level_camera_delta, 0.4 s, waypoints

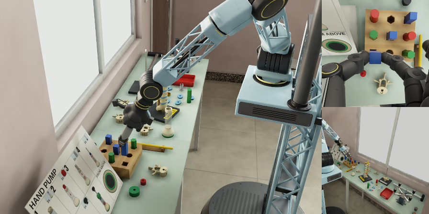R -130 828 1156, -38 91 14, 27 -3 96, 16, tips 0 -21 175, 30 94 176, 0 18 178, -30 95 177. Camera 1815, 1 51 86, 100 -2 0

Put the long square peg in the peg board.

R500540498502500501485t500514495i500500500m500477490r500500500
